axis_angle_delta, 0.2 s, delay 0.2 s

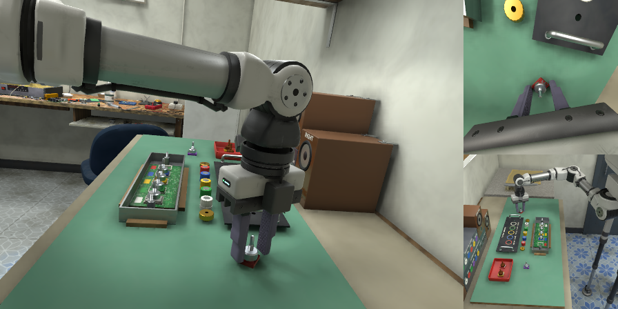R 729 -293 37, 0 0 -100, 96 27 0, 35. Base. Camera 579 -616 272, 29 92 -27, 95 -27 12

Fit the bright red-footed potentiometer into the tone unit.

position: 0.0 0.0 0.1; gripper: 0.0
base: 0.0 0.0 0.0
